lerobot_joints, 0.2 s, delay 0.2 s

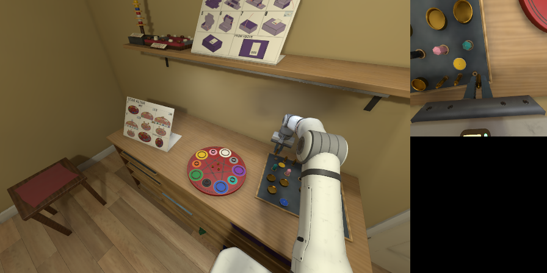R joints -14 59 57 0 63 13, 754 167 90, 1 1 -100, 0 100 1, 11. Torso joints 483. Base. Camera -5 196 743, 63 42 -65, 55 -83 0
{"j1.pos": -13.5, "j2.pos": 59.2, "j3.pos": 57.4, "j4.pos": 0.2, "j5.pos": 62.8, "j6.pos": 13.2, "grip.pos": 10, "t1.pos": 482.8, "forward.pos": 0.0, "left.pos": 0.0, "turn_left.pos": 0.0}

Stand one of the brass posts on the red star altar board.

{"j1.pos": -20.9, "j2.pos": 50.1, "j3.pos": 70.7, "j4.pos": 0.1, "j5.pos": 58.7, "j6.pos": 20.6, "grip.pos": 0, "t1.pos": 482.8, "forward.pos": -0.1, "left.pos": 0.0, "turn_left.pos": 0.0}
